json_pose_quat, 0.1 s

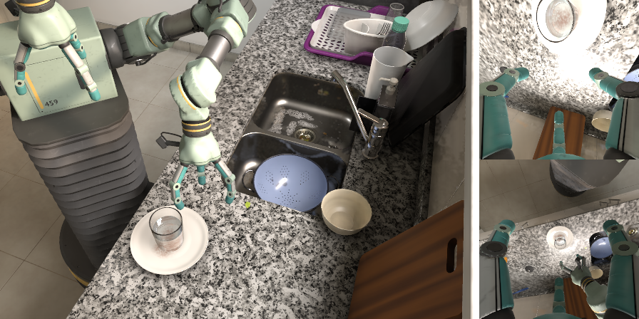R 382 38 1340, 0 0 -100, 0 100 0, 142, tips 0 -82 147, 71 41 147, -71 41 147. L 578 233 1099, 36 -10 -93, -89 24 -38, 105, tips 0 60 146, 52 -30 147, -52 -30 147. Camera 1091 85 1826, -59 27 -76, 41 91 1
{"right": {"position": [0.382, 0.038, 1.340], "rotation": [0.001, 0.000, -1.000, 0.001], "gripper": 0.142, "thumb": [0.000, -0.082, 0.147], "index": [0.071, 0.041, 0.147], "middle": [-0.071, 0.041, 0.147]}, "left": {"position": [0.578, 0.233, 1.099], "rotation": [0.114, -0.596, 0.780, -0.153], "gripper": 0.105, "thumb": [0.000, 0.060, 0.146], "index": [0.052, -0.030, 0.147], "middle": [-0.052, -0.030, 0.147]}}

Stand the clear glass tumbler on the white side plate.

{"right": {"position": [0.382, 0.037, 1.341], "rotation": [0.000, 0.001, -1.000, 0.001]}, "left": {"position": [0.580, 0.236, 1.100], "rotation": [0.118, -0.598, 0.778, -0.151], "index": [0.053, -0.030, 0.147], "middle": [-0.053, -0.031, 0.147]}}
